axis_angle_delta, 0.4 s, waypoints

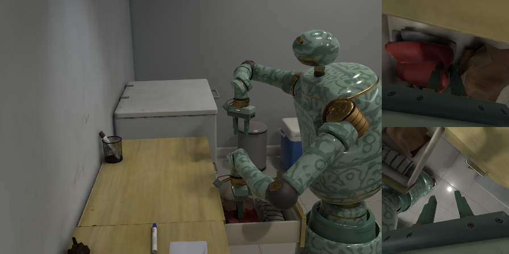R 389 -206 873, 0 0 -100, 76 -65 0, 40. L 435 101 662, -1 8 -100, 0 -100 -8, 21. Base. Camera 632 1461 1482, -2 -94 -33, -100 3 -3

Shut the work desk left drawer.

right position: 0.0 0.0 0.0
left position: 0.0 -0.6 0.6; rotation: -1.00 0.01 0.00 5.0; gripper: 2.4
base: 0.0 0.0 0.0
